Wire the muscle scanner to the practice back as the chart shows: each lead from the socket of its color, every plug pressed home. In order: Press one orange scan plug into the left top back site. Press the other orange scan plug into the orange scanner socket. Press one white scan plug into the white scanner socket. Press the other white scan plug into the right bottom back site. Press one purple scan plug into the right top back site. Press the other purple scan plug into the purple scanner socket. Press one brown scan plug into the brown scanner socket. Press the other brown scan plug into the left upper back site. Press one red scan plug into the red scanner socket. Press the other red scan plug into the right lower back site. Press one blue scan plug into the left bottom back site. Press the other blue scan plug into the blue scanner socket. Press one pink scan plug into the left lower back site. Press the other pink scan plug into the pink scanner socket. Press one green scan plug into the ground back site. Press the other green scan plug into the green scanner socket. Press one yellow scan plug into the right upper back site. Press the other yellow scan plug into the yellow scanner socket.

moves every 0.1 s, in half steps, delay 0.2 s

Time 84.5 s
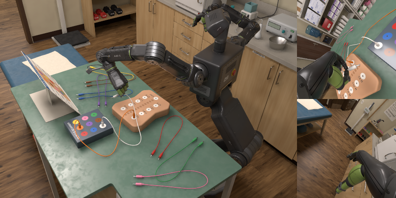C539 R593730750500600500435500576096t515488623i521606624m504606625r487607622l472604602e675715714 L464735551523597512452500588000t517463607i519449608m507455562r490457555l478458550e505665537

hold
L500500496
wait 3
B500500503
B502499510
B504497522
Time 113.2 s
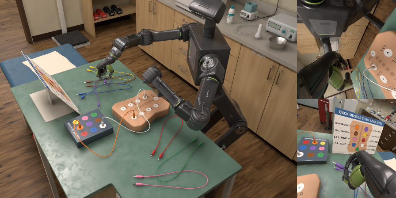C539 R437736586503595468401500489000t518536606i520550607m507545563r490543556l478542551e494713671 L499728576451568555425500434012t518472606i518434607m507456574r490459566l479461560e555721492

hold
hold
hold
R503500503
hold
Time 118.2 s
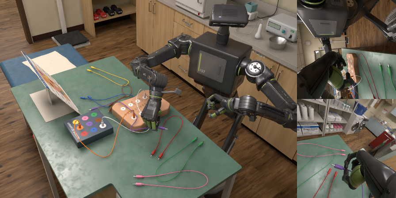C539 R505736492508599495457499410000t518536606i523550608m507545563r490543556l478542551e487712584 L569728510427568503495500400012t518472606i518434607m507456574r490459566l479461560e668721491

R451496574510464535500i501489492
R452496571508464536500i502489492
R452500571505466537500t502512493i502488491 L498498504
R452498571502466538500t502511494i502489492
R452498572500464538500t502507497i502492495
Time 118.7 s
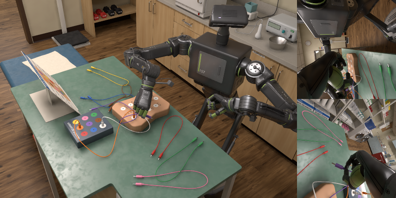C539 R490735512473596502490499401000t517537606i520550608m507545563r490543556l478542551e477708602 L570728510427568503495500400012t518472606i518434607m507456574r490459566l479461560e668722491

R452500572498464539500i501493495e482498597
R451502574494464537500e489498611
R449500578491466535500
R445504583488466536500t501506497i500493495
R441510587486466535500t501507497
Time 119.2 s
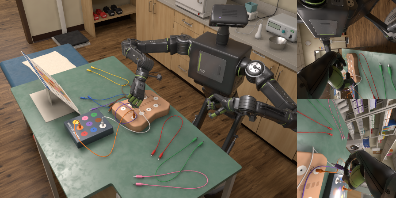C539 R475735531442580485524499403000t517537607i521550608m507545563r490543556l478542551e471708628 L569728510427568504495500400012t518472606i518434607m507456574r490459566l479461560e668721491

R443518582486468531500t501506497i500494496
R454534567489474524500t501505498m500499502r500500501l501499501
R470546546491484516500
R486546520494492508500r500499502l500499502
R498536505t501506497l500500501
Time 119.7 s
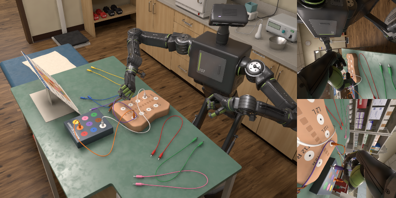C539 R460741551430558459550500414000t517536607i523549608m507545564r490543556l478541551e478708664 L569728511427568503495500400012t518472606i518434607m507456574r490459566l479461560e668721491

hold
Rt502507497m500501499r499501499l500501499
hold
hold
R502498501
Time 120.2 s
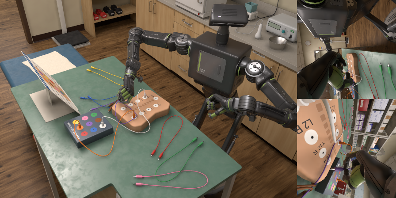C539 R459747552430556456552500415000t517537607i524549608m507545564r490542557l478541552e480708668 L569728510427568503495500400012t518472606i518434607m507456574r490459566l479461560e668721491

R503500499500496500500
R507502490500484500500
R513502482500474500500
R514504478500470500500
R514504478500468500500m500500499r500500499
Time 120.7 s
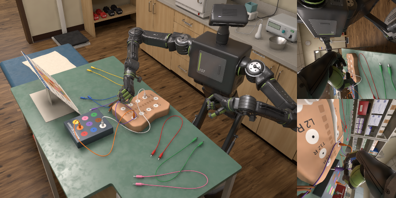C539 R460747550433556451559500419000t517537607i524549608m507545564r489543557l478542552e480708667 L569728510427568503495500400012t518472606i518434607m507456574r490459566l479461560e668721491

R514502480499468502500
R515502481499468502500
R512500488498478499500
hold
hold
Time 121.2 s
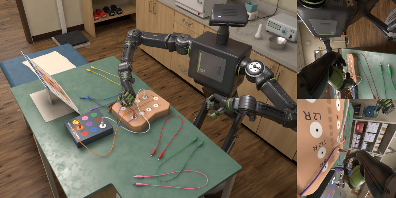C539 R464749544450556434580500440000t517537607i524549608m507545563r490543556l478542551e478709663 L569728510427568503495500400012t518472606i518434607m507456574r490459566l479461560e668721491

hold
R502498501
hold
R503498499
hold
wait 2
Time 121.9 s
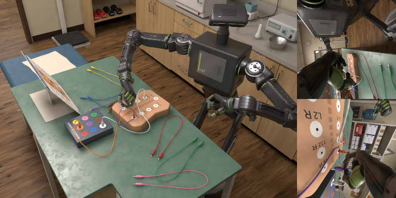C539 R465749543451556433581499441000t517537607i524549608m507545563r490543556l478542551e478709662 L569728510427568503495500400012t518472606i518434607m507456574r490459566l479461560e668721491

R503500503490502502500
R501502507481504502500
R501502512479506503500
R501502512481506502500
R499504508488504501500
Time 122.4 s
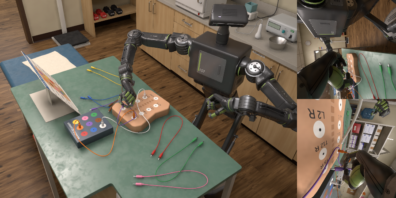C539 R464749544449549429579495439000t517537607i524549608m507545563r490543556l478542551e479710664 L569728510427568503495500400012t518472606i518434607m507456574r490459566l479461560e668721491

R499506502
R501506498
R501506498
R501504503
R501504507
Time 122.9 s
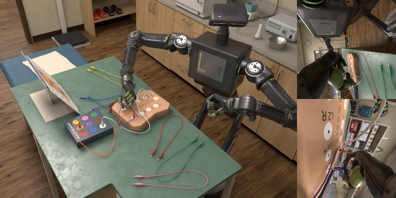C539 R464751545447543427578491438000t517537607i524549608m507545563r490543556l478542551e480713666 L569728510427568503495500400012t518472606i518434607m507456574r490459566l479461560e668721491

R502502514
R502500521
R498500523t502507496i497494495
R499502526500500500500t502509495i497492494
R498504528t503510495i499490493
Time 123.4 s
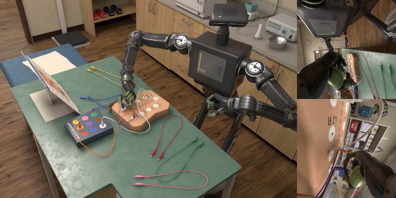C539 R464751548447543427578491438000t516537606i524549608m507545563r490543556l478542551e481714668 L570728510427568503495500400012t518472606i518434607m507456574r490459566l479461560e668721491

R499504526503500499500t503506497i501492495m500500501
R500504513511498494500t503504498i501494496m500499502r500500502l501499501
R501504503519494491500m500499504r500499503l501499503
R500502500524494491500m500499504r500499504l501499503
R502504501526496490500t503505498
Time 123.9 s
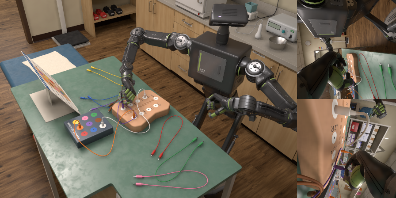C539 R463752553449548429579493439000t515537606i519550608m507544564r490542557l478541552e483711672 L569728510427568503495500400012t518472606i518434607m507456574r490459566l479461560e668721491

R502504501528496491500t503506498i501493496m500500501r500500501
R502504501526496490500t504507497i502493495r500500499
R501504503517498492500i501492495m500500499l500500499
Rt504508496i500492494
Rt504508496i502491494
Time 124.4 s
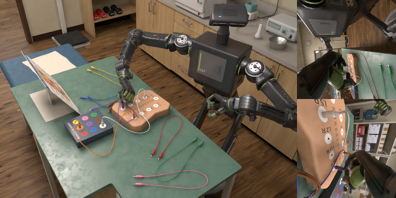C539 R464753553456567440581500441000t515537606i520550608m507544567r490542560l479540554e480711667 L569728510427568503495500400012t518472606i518434607m507456574r490459566l479461560e668721491

Rt504509496
R503504503t504510495i502490493
R504508502
R504514502t504511494i502489492
R503518503
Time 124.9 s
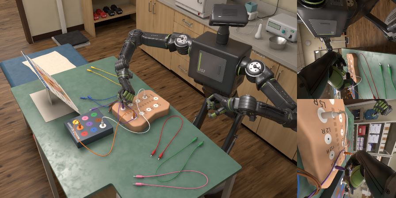C539 R463753553457568441581500441000t514537606i520550608m507544567r490542559l478540554e480711666 L569728510427568503495500400012t518472606i518434607m507456574r490459566l479461560e668721491

R500520504t504512494i502488492
R501516503
Rt505513494i503487491
Rt505514493i503487490r500500499
Ri503486490m500500499
Rt505514492
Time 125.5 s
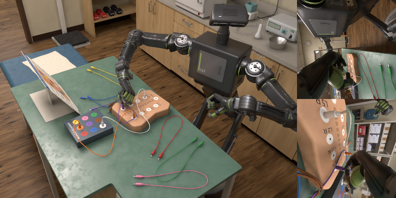C539 R464754553456568441581500441000t514537606i519550608m507544567r490542559l478540554e480711666 L570728510427568503495500400012t518472606i518434607m507456574r490459566l479461560e668721491

R502504501t504509495i502493493m500500501r500500501l501500501
R502498501t504500499i500505498m500500502r500500503l500500503
R502496501t503493501i498514500m499500507r500499504l500499503
Rt503491502i498516501r500500502
Rt502490503m500500505r500500502l500500502
R504496502t500496500i499504500m500500502r500500502l501500502
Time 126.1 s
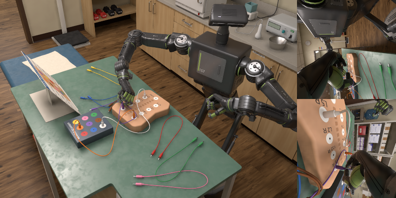C539 R463754553457569441581500441002t517534606i518559607m506544570r490541562l478540556e480711666 L569728510427568503495500400012t518472606i518434607m507456574r490459566l479461560e668721491

Rm500500502
Ri500499500m500500501r500500502l501500501
R503494503r500499502l500500501
R511478514t500504499i500497499m500500499r500499501
R519458526500502500500t500501500i500499500m499500500r500499501
R514446526503516497500t501504499i501496499m500500499r500500499
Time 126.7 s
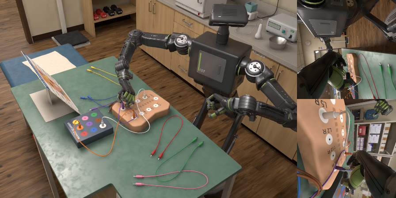C539 R464754553457568441581500441012t517528606i517566608m506543574r490541565l479540559e480711666 L569728510427568503495500400012t518472606i518434607m507456574r490459566l479461560e668721491

R503446521510534493500t500499500i500500501m500500501r500500501
R492452514511544490500
R481460507510548487500r500500501
R477470503508550486500
R475476502508552486500t500500501
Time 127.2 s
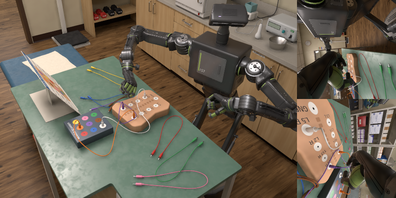C539 R465741559449573455566501425009t518530606i518564608m506543574r490540566l478539559e482706671 L569728510427568503495500400012t518472606i518434607m507456574r490459566l479461560e668721491

R472480503507552485500
R472484505505550485500
R472488505503550484500
R472492503502550486500
R474492504500550485500
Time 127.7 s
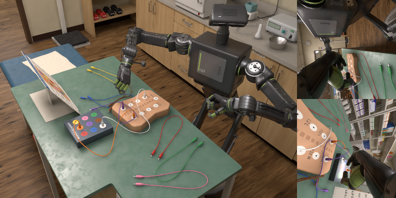C539 R457736561446583487524500403010t517529607i518565608m506543574r490540566l478539559e478707664 L569728510427568503495500400012t518472606i518434607m507456574r490459566l479461560e668721491

R474494504500550485500
R474496504498550486500
R474496504496550485500
R473498505495548487500
R475498506495548487500
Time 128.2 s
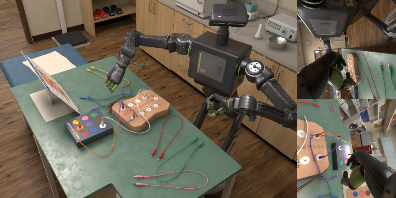C539 R449735562459590510476500403010t517529607i518565608m506543574r490540566l478539559e475708655 L569728510427568503495500400012t518472606i518434607m507456574r490459566l479461560e668721491

R476500504492550488500
R476502504490550489500
R476504504490550489500e495498473
R476506504490550489500
R478506505489548491500
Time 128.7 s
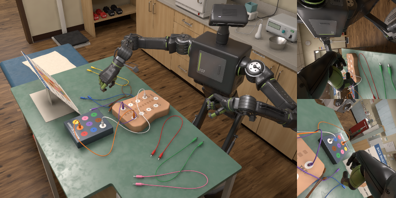C539 R443736564479596518434500425010t517529607i518565608m506543574r490540566l478539559e473709647 L569728510427568503495500400012t518472606i518434607m507456574r490459566l479461560e668721491

R480510504488548492500
R480512504487550494500
R482514505486550496500
R484516506486550498500
R485520504485550500500
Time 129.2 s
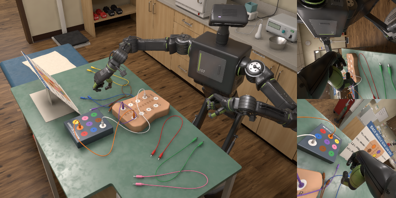C539 R437739565495599513407500464010t517529607i518565608m506543574r490540566l478539559e472711641 L569728510427568503495500400012t518472606i518434607m507456574r490459566l479461560e668721491

R488520503485548500500
R489522504485548500500
R490524502484550501500e500510480
R492524503485550504500
R495526502486550507500
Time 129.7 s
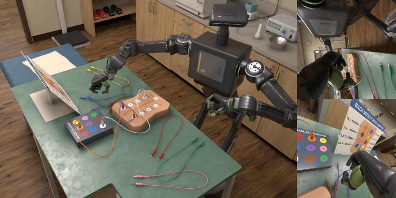C539 R433745565500600499401500511010t517529607i518565608m506543574r490540566l478539559e472715637 L569728510427568503495500400012t518472606i518434607m507456574r490459566l479461560e668721491

R495530502486550507500
R495530502486550507500
R495532502487550509500
R495534502489550510500
R493536501491548511500
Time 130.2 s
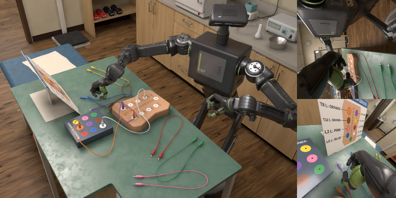C539 R430753565491599486417500556010t517529607i518565608m506543574r490540566l478539559e473720631 L569728510427568503495500400012t518472606i518434607m507456574r490459566l479461560e668721491

R493536501492544512500e508518468
R495536502492538512500
R497536501494528508500
R499534502498516504500
R501518503
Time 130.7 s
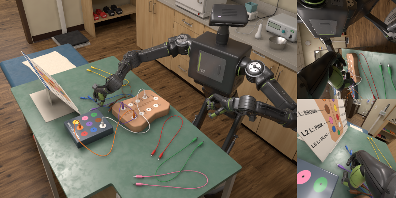C539 R427763565474595485448500585010t517529607i518565608m506543574r490540566l478539559e475726623 L569728510427568503495500400012t518472606i518434607m507456574r490459566l479461560e668721491

hold
hold
hold
hold
R497510512497504501500
R494522524497506501500
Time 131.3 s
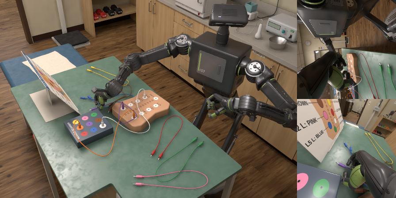C539 R427768565471595486454499589010t517529607i518565608m506543574r490540566l478539559e476728621 L569728510427568503495500400012t518472606i518434607m507456574r490459566l479461560e668721491

R496524524
R497520521
R500518515
R501516507
R501512503
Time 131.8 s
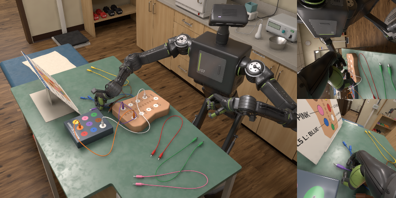C539 R426773569471595486456500590010t517529607i518565608m506543574r490540566l478539559e476730625 L569728510427568503495500400012t518472606i518434607m507456574r490459566l479461560e668721491

R502508501
hold
R502504501
hold
hold
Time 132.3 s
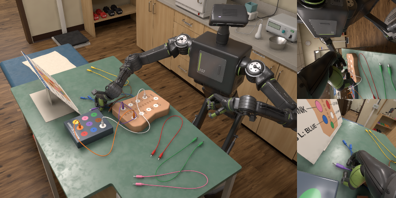C539 R426776570470594486456500590009t518529606i518564608m506543574r490540566l478539559e477731626 L570728510427568503495500400012t518472606i518434607m507456574r490459566l479461560e668721491

Ri499500500
Rt500505500i500495500
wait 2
Ri501495500
Ri501495500
Rt500497500
Ri500495500
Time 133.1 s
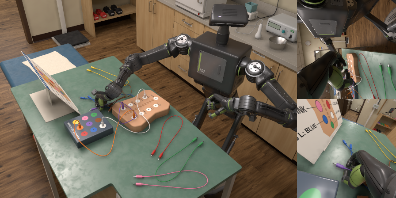C539 R426776570470594486456500590002t518534606i518559608m506543574r490540566l478539559e477732625 L569728510427568503495500400012t518472606i518434607m507456574r490459566l479461560e668721491

hold
Ri500496501
Ri500496500
hold
Ri501496499
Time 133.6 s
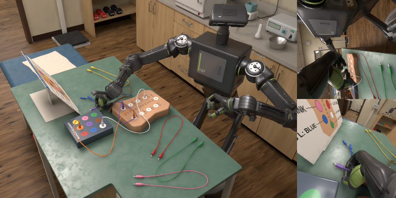C539 R426776570470594486457500590001t518532606i519553607m506543574r490540566l478539559e477732626 L569728510427568503495500400012t518472606i518434607m507456574r490459566l479461560e668721491

Rt500504499i501497498m500500499r500500499
Rt500510496i501492495m500500497r500500497l501500498
R502502501t501514494i502489492
Rt501513494i502489492m500500497r500500497l501500497
R501496503t501513494i502488492m500500497r500500497
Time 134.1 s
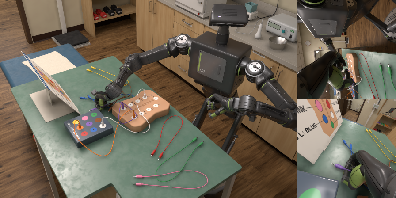C539 R426776570471594485456500590000t518534605i520549607m506543573r490540565l479539559e477732625 L569728510427568503495500400012t518472606i518434607m507456574r490459566l479461560e668721491

R501488503t500510496i502490494m500500497r500500497l501500498
R501478503t500508497i502492495m500500497r500500497l500500498
R502470501t500505499i501495497m500500497r500500497l500500498
R502464501t500503500i501497498m500500497l500501498
R502460501m500501498r500501499
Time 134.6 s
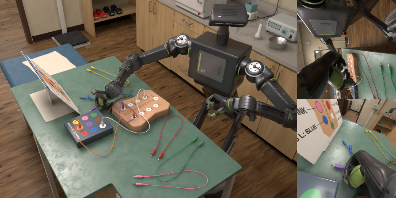C539 R426774570471595486456500590000t518537605i520547607m506543568r490540561l479540555e477731626 L569728510427568503495500400012t518472606i518434607m507456574r490459566l479461560e668721491

R501468503t499504499r500502500e494482499
R499484502m500500501
Ri499495496m500500501
R502498501t500505498r499501499
Rm500501499
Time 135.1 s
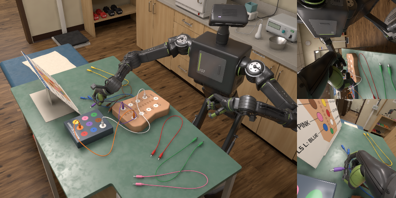C539 R426767570471594486456500590000t518537606i522548608m506544566r490541559l479541553e475727626 L569728510427568503495500400012t518472606i518434607m507456574r490459566l479461560e668721491

Rt500503499i501495497m500500499
hold
R500484500501498498500m500500501l500500501
R501460498502494496500m500500501r500500501
R499440493504484491500
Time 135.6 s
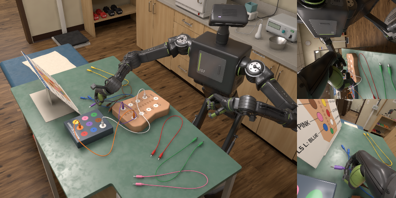C539 R426767570471595486456500590000t518537606i520548608m506544566r490542558l479541553e475727626 L569728510427568503495500400012t518472606i518434607m507456574r490459566l479461560e668721491

R496432489510468483500
R497432488516460479500
R498436486518458480500
R495442482518456480500
R494450480520456480500
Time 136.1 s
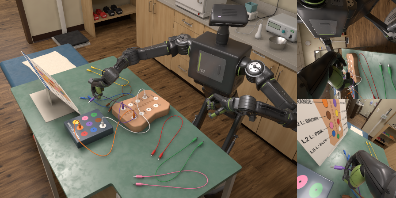C539 R425752568485598489438500579000t518537606i520548608m506544566r490542560l478541554e473720624 L569728510427568503495500400012t518472606i518434607m507456574r490459566l479461560e668721491

R494456475523456484500
R494462469524456487500
R494468464525458489500
R493474462526458490500e511464448
R491480461526456492500m500500501
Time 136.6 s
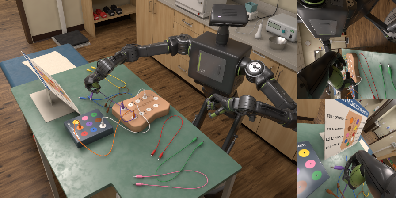C539 R424739562504600507412500547000t518537606i520548608m506544566r490542560l478541554e473710616 L569728510427568503495500400012t518472606i518434607m507456574r490459566l479461560e668721491

R492486459527456495500
R493492457528456497500
R491494456527456499500m500500501r500499501l501500501
R491498456528456502500
R492500455526456505500m500500502
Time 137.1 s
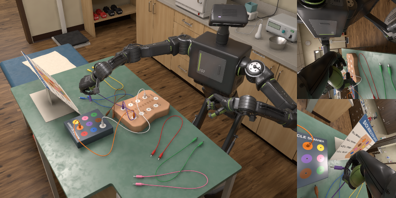C539 R422735551503594535400500507000t518537606i520548608m506544567r490542560l478541554e477702601 L569728510427568503495500400012t518472606i518434607m507456574r490459566l479461560e668721491

R490502454525458507500r500500501l500499501
R490504454526458510500
R492510450525456512500
R492520450525456512500m500500501
R492532455523460513500
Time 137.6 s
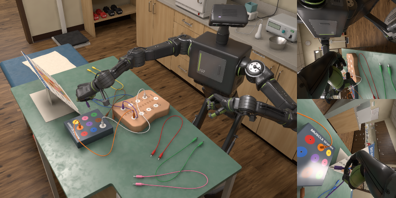C539 R418735538480581556406500467000t518537606i520548608m507544569r490541561l478540555e483701589 L569728510427568503495500400012t518472606i518434607m507456574r490459566l479461560e668721491

R494544464518462515500
R497548477512470512500
R497546492506484507500
R500534500503494503500
R501514503m500500499
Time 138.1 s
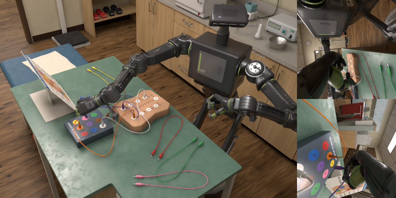C539 R415744527451565558423500436000t518537606i520548608m507544569r490541561l478540556e486708585 L570728510427568503495500400012t518472606i518434607m507456574r490459566l479461560e668721491

R501502503r500500499l501501499
R501498503498500499500m500500498
hold
Rr500500499
hold
